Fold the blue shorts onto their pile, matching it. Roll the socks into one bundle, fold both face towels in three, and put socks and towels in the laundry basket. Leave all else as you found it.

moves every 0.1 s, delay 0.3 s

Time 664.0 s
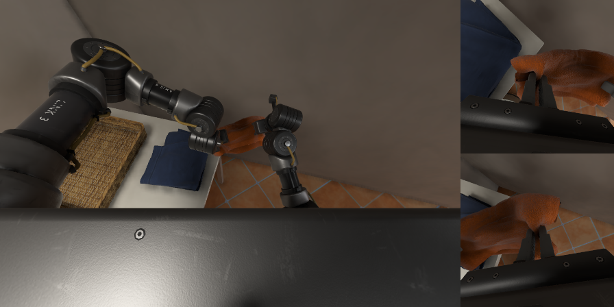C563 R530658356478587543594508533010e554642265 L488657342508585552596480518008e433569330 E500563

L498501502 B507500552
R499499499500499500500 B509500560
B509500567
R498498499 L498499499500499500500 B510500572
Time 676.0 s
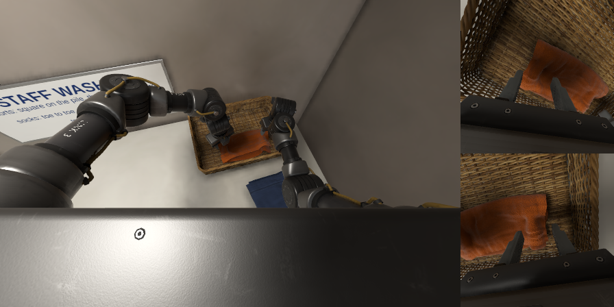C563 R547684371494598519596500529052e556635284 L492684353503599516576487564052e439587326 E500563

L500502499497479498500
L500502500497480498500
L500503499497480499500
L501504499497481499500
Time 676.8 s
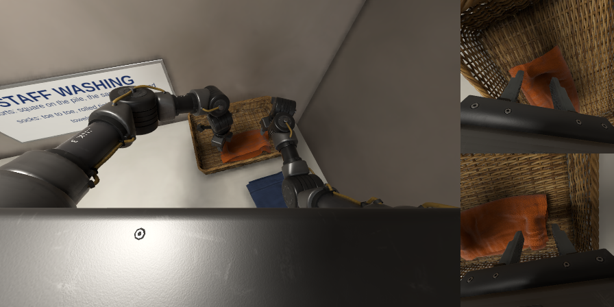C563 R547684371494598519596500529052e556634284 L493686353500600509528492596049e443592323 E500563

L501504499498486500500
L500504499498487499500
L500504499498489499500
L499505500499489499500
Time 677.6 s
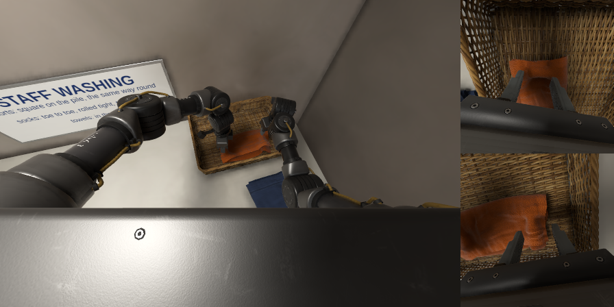C563 R547684371494598519596500529052e556634284 L493689353499600504492496600049e446596321 E500563

L500511499499493499500
L499512500499493499500
L500513500499493500500
L500514500499494500500
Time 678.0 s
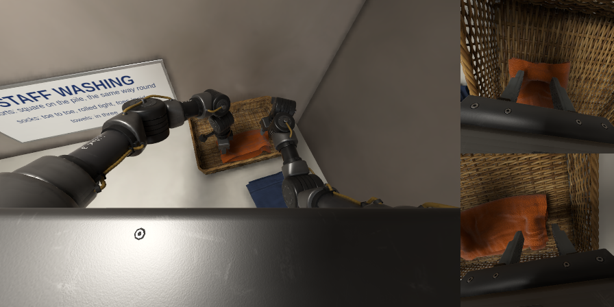C563 R546684371494598519596500529052e556634284 L492693352500600502481498598049e448598320 E500563

L500513499499496500500
L500508499500497499500
L499503500
hold
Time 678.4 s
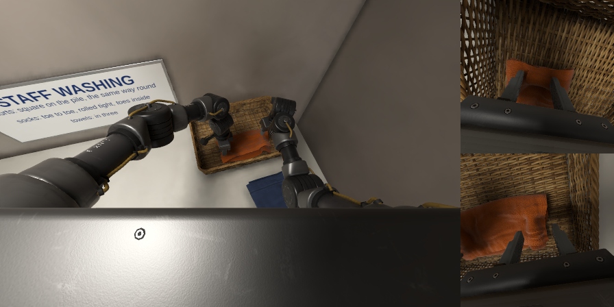C563 R547684371494598519596500529052e556634284 L493698352500600500472500596049e452600318 E500563

hold
hold
hold
L499501500
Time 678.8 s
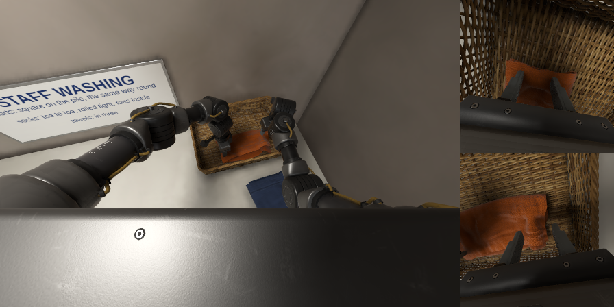C563 R547684371494598519596500529052e556634284 L492699352501600500470500595049e451601317 E500563

L498501499
L498502499
L498502499
hold
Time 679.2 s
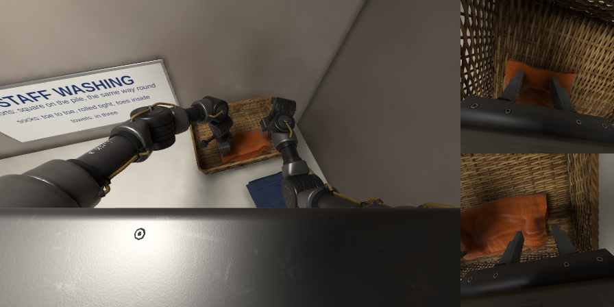C563 R546684371494598519596500529052e556634284 L492700352501600500470500595049e451601317 E500563

L499501499
L500501500
L499502500
L500502500
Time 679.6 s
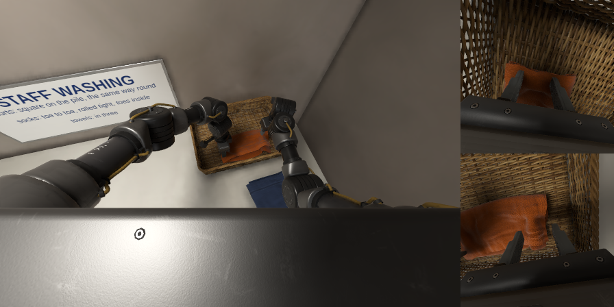C563 R547684371494598519596500529052e556634284 L492700352501600500470500595049e450602317 E500563

L499502499
L497501499
L494501498
L493501498
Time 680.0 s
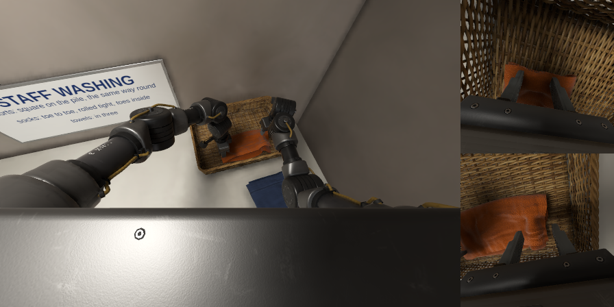C563 R547684371494598519596500529052e556634284 L491701352501600500470500595049e451602317 E500563

L493502498
L493502498
L494502498
L495501498
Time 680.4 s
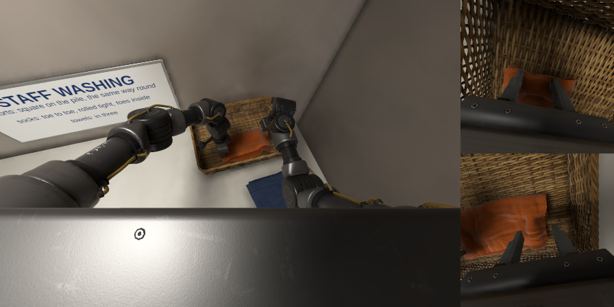C563 R547684371494598519596500529052e556634284 L489701351501600500470500595049e447603317 E500563

L495501499
hold
hold
hold
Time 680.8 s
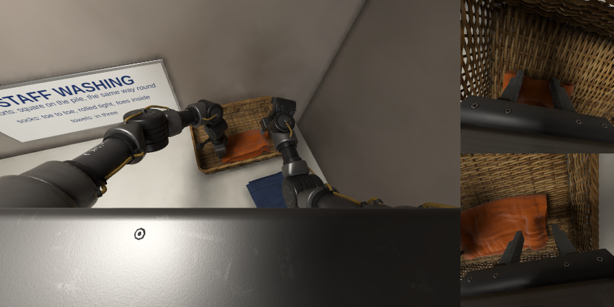C563 R547684371494598519596500529052e556634284 L487702351501600501470500595049e445603317 E500563

L504497500
L507495501499501501500
L509494503
L508496503
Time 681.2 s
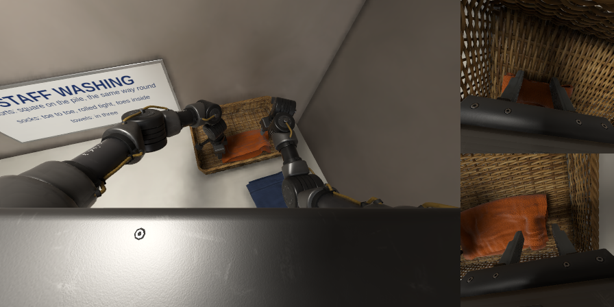C563 R547684371494598519596500529052e556634284 L487702351501600500470500595049e445603317 E500563

L508498502
L508500502
L508502502
L506503502
